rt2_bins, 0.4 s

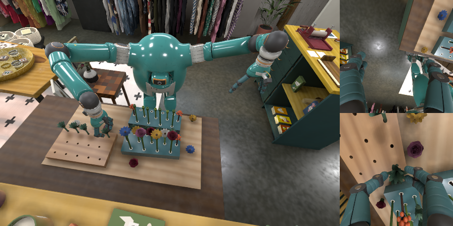R 491 -299 110, 0 0 -100, -92 39 0, 34, tips 0 -26 145, 12 25 146, -12 25 147. L 425 395 324, 0 0 -100, 0 -100 0, 126, tips 0 75 145, 12 -74 147, -12 -74 147. Base. Camera 933 -30 823, -61 8 -79, 7 100 5

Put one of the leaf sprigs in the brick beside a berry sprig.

0 128 128 128 128 128 128 221 128 132 126 128 125 127 128 126 127 128 128 128 128 128 128 0 128 128 128 128 128 128 128 128 128 128 128 128
